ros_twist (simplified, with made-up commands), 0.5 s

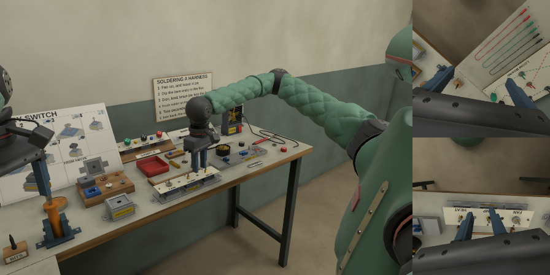R 612 -218 97, 0 1 -100, 33 94 1, 33. L 753 313 262, 0 0 -100, 0 100 0, 110. Base. Camera 324 563 535, 30 -88 -37, -95 -31 -1

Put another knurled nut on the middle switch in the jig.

right_twist: {linear: {x: -0.102, y: -0.224, z: -0.002}, angular: {x: -0.02, y: 0.01, z: 0.21}}
right_gripper: {position: 0.033}
left_twist: {linear: {x: 0.000, y: -0.002, z: 0.000}, angular: {x: 0.00, y: 0.00, z: 0.00}}
left_gripper: {position: 0.110}
cmd_vel: {linear: {x: 0.000, y: 0.000}, angular: {z: 0.000}}
